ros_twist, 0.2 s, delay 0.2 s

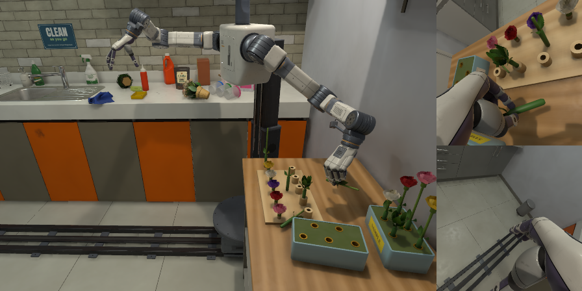R 617 -96 440, 0 0 -100, 100 0 0, 96, tips 15 -12 123, 21 106 124, 4 106 125, -13 107 122, -28 104 102. L 13 683 104, -21 10 -97, -98 -3 21, 1, tips 15 -35 124, 17 -57 126, 6 -45 63, -10 -43 56, -22 -42 51. Camera 708 1281 670, -33 -83 -45, -92 38 -2

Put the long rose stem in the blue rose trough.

right_twist: {linear: {x: 0.000, y: 0.000, z: 0.000}, angular: {x: 0.00, y: 0.00, z: 0.00}}
right_gripper: {position: 0.096}
right_thumb: {thumb_x: 0.000, thumb_y: 0.000, thumb_z: 0.000}
right_index: {index_x: 0.000, index_y: 0.000, index_z: 0.000}
right_middle: {middle_x: 0.000, middle_y: 0.000, middle_z: 0.000}
right_ring: {ring_x: 0.000, ring_y: 0.000, ring_z: 0.000}
right_little: {little_x: 0.000, little_y: 0.000, little_z: 0.000}
left_twist: {linear: {x: 0.083, y: 0.136, z: 0.041}, angular: {x: 0.57, y: 0.24, z: 0.37}}
left_gripper: {position: 0.000}
left_thumb: {thumb_x: 0.000, thumb_y: 0.000, thumb_z: 0.000}
left_index: {index_x: 0.000, index_y: 0.000, index_z: 0.000}
left_middle: {middle_x: 0.000, middle_y: 0.000, middle_z: 0.000}
left_ring: {ring_x: 0.000, ring_y: 0.000, ring_z: 0.000}
left_little: {little_x: 0.000, little_y: 0.000, little_z: 0.000}
